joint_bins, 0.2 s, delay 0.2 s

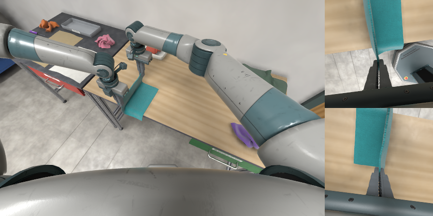R joints 76 -9 -86 47 75 -82 -99, 702 127 916, 2 3 -100, 43 90 4, 3. L joints 97 41 -124 121 77 -64 57, 494 224 916, 1 4 -100, -42 -90 -4, 4. Torso joints 801. Base. Head 0 60. Camera 123 4 1509, 50 0 -87, 0 -100 0

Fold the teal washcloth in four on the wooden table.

121 144 131 151 120 144 135 0 123 113 125 128 117 116 147 12 128 128 128 128 128 128
